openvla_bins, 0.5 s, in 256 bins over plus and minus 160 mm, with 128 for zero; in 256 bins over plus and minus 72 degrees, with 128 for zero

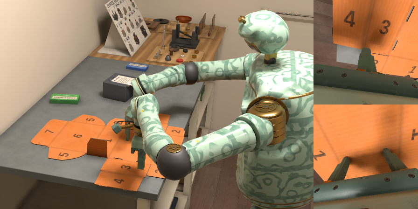R -59 126 1867, -5 90 43, -98 -14 17, 84. L -50 195 1650, -7 89 46, 22 -43 87, 0. Base. Camera 1781, 5 -90 -42

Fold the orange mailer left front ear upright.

128 128 128 128 128 128 195 151 159 127 126 127 129 0 128 128 128
